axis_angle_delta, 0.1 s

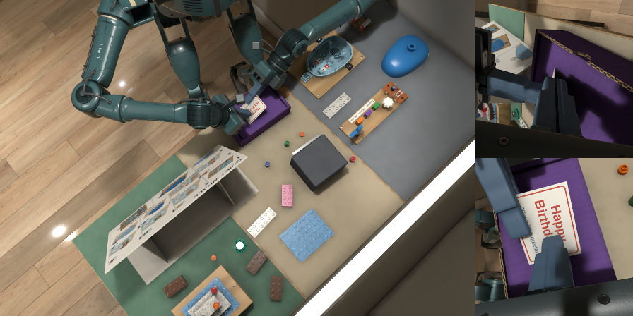R 444 -35 76, -9 63 -78, 98 19 5, 0. L 408 -9 82, 28 -78 -55, -9 55 -83, 0. Base. Camera 878 -175 1190, -27 6 -96, 38 92 -5

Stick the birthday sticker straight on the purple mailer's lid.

right position: 0.0 0.0 -0.4; rotation: -0.96 0.29 0.00 0.3; gripper: 0.0
left position: 0.0 0.0 0.1; gripper: 1.9
